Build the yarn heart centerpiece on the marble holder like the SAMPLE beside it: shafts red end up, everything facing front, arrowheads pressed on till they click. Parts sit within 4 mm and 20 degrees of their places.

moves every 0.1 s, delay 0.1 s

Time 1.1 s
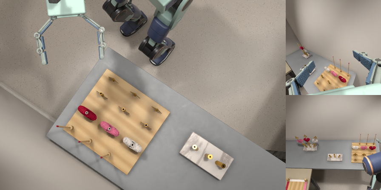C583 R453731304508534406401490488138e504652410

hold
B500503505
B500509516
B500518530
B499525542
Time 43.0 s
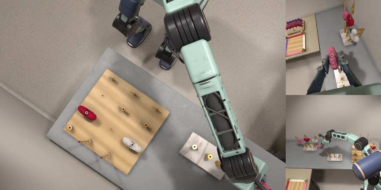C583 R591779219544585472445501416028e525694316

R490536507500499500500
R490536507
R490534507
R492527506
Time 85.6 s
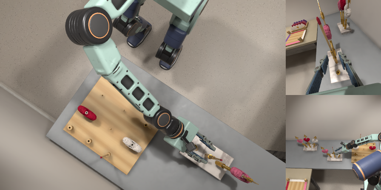C583 R555811242564565458445501417042e466711323

R449495517e468495532
R447501516e469502531
R446503516501500500500e471504531
R446504516e474504531
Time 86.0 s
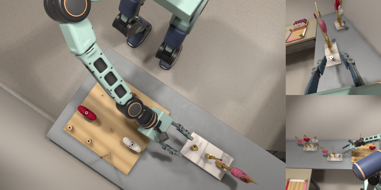C583 R533808249564564458445501417057e453708336

R445504515
R446504515500500500500
R446503515
R446503516
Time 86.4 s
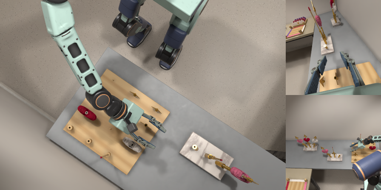C583 R509809256564564458444501417057e442710350

R446503515
R446504515500501500500
R446504515e488508523
R448504515e489510521
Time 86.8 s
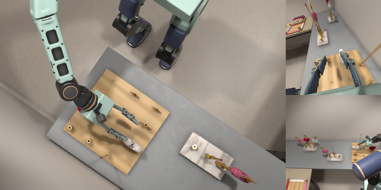C583 R485811262564564457444501417057e436711361

R447504516
R449507518
R450509520
R456511521500501499500
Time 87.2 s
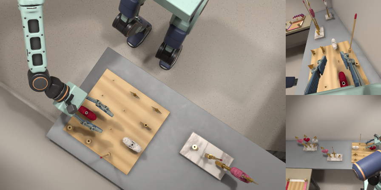C583 R463813269564564457444500417057e432716370

R462512519e493515513
R470512517e494514510
R478510514e496510507
R486507509e498506505
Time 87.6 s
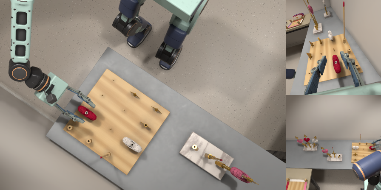C583 R447818277564563456443501418057e429722375

R492504505e499504502
R497502502e499503501
hold
R500500500
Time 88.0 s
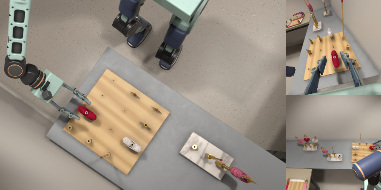C583 R444820280564563456443501418057e428724377

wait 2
R503506497
R506513495
R508520494
R507522494500500501500
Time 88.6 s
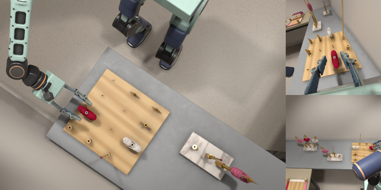C583 R445822279564563456443501418057e428726376

R505521496
R503517498
R502512499
R501507499
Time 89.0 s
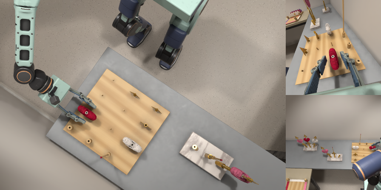C583 R448831277564563456443501418057e428732373

hold
hold
R500500500500500500467
hold
